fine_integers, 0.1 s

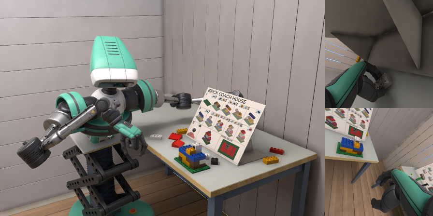R 521 -149 908, 1 1 -100, 80 60 1, 44, tips 15 17 124, 24 77 125, 6 77 125, -10 40 66, -22 39 60. L 525 570 781, 17 12 -98, -58 81 0, 25, tips 15 -25 124, 23 -66 125, 6 -65 125, -9 -40 63, -21 -39 57. Base. Camera 1424 -789 1426, -72 63 -30, 66 75 -1
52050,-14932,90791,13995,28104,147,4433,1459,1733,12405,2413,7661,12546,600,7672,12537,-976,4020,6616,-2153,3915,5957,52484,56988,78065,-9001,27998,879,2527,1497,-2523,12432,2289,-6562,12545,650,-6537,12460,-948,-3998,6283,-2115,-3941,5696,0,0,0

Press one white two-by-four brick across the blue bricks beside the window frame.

52051,-14924,90800,13995,28104,148,4449,1452,1755,12403,2410,7666,12543,597,7667,12541,-985,4069,6544,-2106,3860,5940,52504,56993,78143,-9000,27993,874,1027,1987,-6588,10643,2115,-4352,11746,547,-4537,11611,-951,-4001,6078,-2015,-3991,5502,0,-3,0
